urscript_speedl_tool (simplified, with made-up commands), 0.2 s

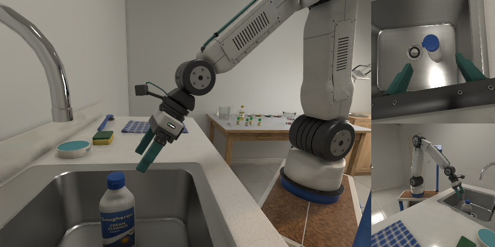R -96 185 395, -52 84 -15, -28 0 96, 85. Camera 1183, 1 24 97, 100 -4 0

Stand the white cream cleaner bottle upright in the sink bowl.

speedl(in_tool([-0.011, 0.002, -0.158, 0.00, 0.00, 0.00]), a=5)
rq_move(58)
